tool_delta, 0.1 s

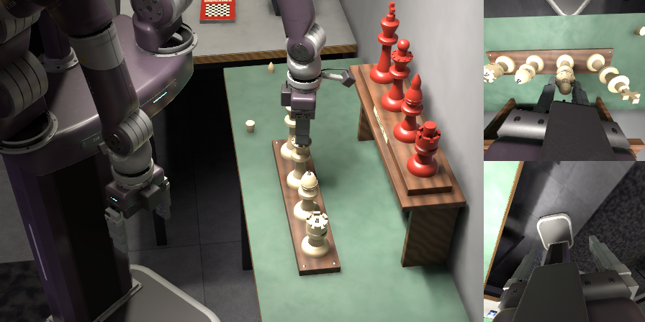R -198 961 910, 0 100 0, -64 0 -77, 94. L 108 998 1215, 1 100 0, 10 0 99, 35. Base. Camera 1163, -1 66 75, 100 2 0

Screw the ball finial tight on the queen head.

R500500500 L502501499501500472500 B500500500
